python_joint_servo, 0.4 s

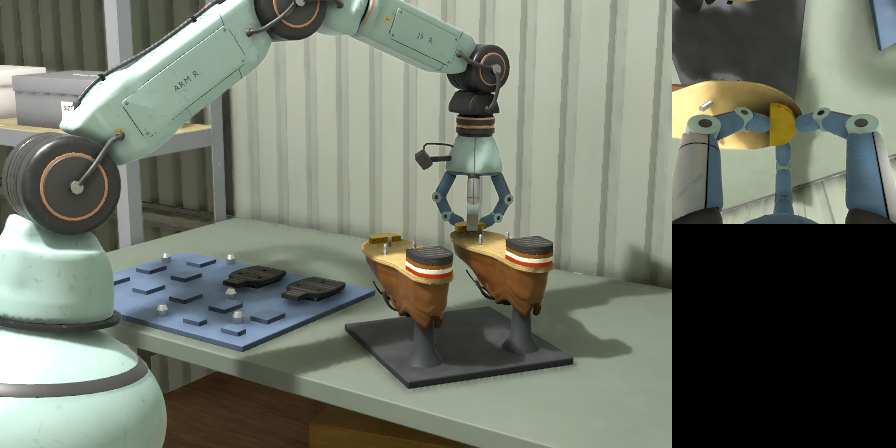R joints 23 42 63 4 68 -53, 559 -240 932, -2 0 -100, 87 49 -2, 29, tips 0 -24 132, 20 10 132, -19 10 132. Torso joints 232. Base. Camera -780 -982 1295, 78 59 -23, 60 -80 -1
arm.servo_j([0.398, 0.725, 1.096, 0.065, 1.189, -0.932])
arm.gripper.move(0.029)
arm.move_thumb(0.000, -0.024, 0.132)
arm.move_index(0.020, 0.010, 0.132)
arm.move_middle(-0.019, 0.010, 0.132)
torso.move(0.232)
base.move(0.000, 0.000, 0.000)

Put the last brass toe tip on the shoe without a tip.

arm.servo_j([0.396, 0.735, 1.088, 0.060, 1.194, -0.928])
arm.gripper.move(0.014)
arm.move_thumb(0.000, -0.019, 0.129)
arm.move_index(0.015, 0.004, 0.128)
arm.move_middle(-0.016, 0.007, 0.130)
